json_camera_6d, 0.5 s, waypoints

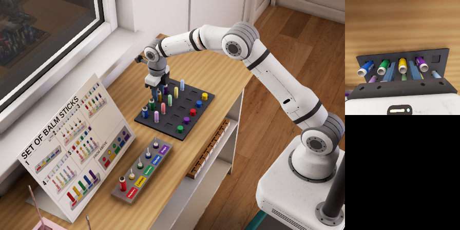R -57 -82 1897, 1 70 72, 49 -63 60, 36. Camera 2148, 0 -70 -72
{"arm": {"position": [-0.057, -0.082, 1.897], "rotation": [-0.871, -0.343, 0.351, 0.491, -0.631, 0.601], "gripper": 0.036}}

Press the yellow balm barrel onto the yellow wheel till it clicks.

{"arm": {"position": [-0.056, -0.082, 1.897], "rotation": [-0.871, -0.344, 0.351, 0.491, -0.631, 0.601], "gripper": 0.000}}
